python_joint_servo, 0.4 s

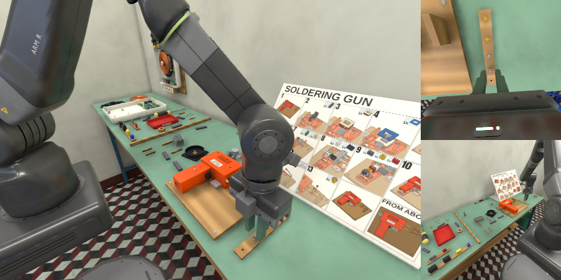R joints 40 51 88 0 40 -40, 402 -373 43, 0 0 -100, 0 -100 0, 19. Torso joints 487. Base. Camera 179 -540 402, 52 72 -47, 79 -61 -5
arm.servo_j([0.697, 0.898, 1.540, -0.005, 0.704, -0.691])
arm.gripper.move(0.019)
torso.move(0.487)
base.move(0.000, 0.000, 0.000)

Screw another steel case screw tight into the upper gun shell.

arm.servo_j([0.697, 0.918, 1.540, -0.006, 0.683, -0.688])
